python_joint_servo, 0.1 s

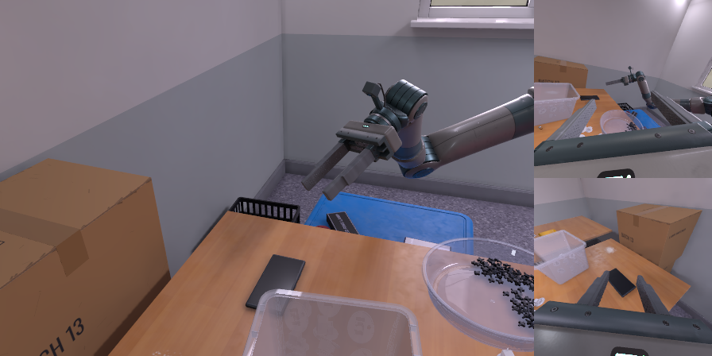R joints 54 30 -24 104 32 -80 -145, 819 -264 160, 87 15 -48, 6 -98 -20, 64. L joints 50 35 0 95 -66 84 -10, 628 234 291, 18 -98 -7, -89 -20 40, 128. Torso joints 457. Camera 1175 311 545, -35 -81 -47, -91 41 -4
right.servo_j([0.937, 0.530, -0.413, 1.820, 0.555, -1.398, -2.531])
right.gripper.move(0.064)
left.servo_j([0.875, 0.614, 0.001, 1.667, -1.152, 1.468, -0.182])
left.gripper.move(0.128)
torso.move(0.457)

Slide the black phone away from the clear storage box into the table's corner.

right.servo_j([1.033, 0.431, -0.510, 1.560, 0.532, -1.391, -2.606])
right.gripper.move(0.050)
left.servo_j([0.874, 0.614, 0.002, 1.667, -1.151, 1.468, -0.183])
